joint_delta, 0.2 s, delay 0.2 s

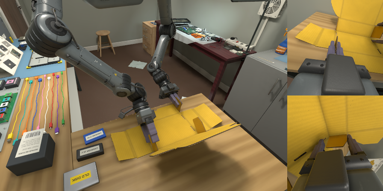R joints 62 20 -126 81 2 -65 36, 554 -123 902, 80 -11 -59, 58 -8 81, 76. L joints -3 20 -60 77 50 2 29, 444 120 893, 97 -12 -20, -12 -99 -1, 7. Torso joints 614. Base. Camera 846 -343 1437, -66 40 -64, 53 85 0

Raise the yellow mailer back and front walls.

R425574764543200584509499 L499490503495507500501497 B500500500
